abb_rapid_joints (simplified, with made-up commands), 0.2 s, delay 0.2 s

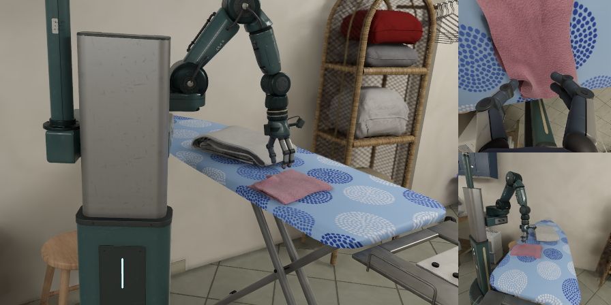R joints 79 3 26 133 164 -14 -93, 110 -414 979, -5 -14 -99, -90 -43 10, 47, tips 0 -32 122, 10 30 123, -10 31 123. Torso joints 788. Camera -1167 -163 1385, 95 -8 -29, -6 -100 6
MoveAbsJ [78.9,3.1,25.9,132.8,163.9,-14.4,-92.7], v10, fine, tool0;
g_MoveTo 47.5;
Set_thumb [0.0,-31.6,122.1];
Set_index [9.7,30.0,122.9];
Set_middle [-9.7,30.5,123.2];
Set_torso [788.5];

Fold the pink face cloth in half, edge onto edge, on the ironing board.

MoveAbsJ [78.5,4.0,25.7,132.7,160.2,-12.7,-92.0], v40, fine, tool0;
g_MoveTo 47.6;
Set_thumb [0.0,-31.7,122.1];
Set_index [9.7,29.5,123.6];
Set_middle [-9.7,30.6,123.2];
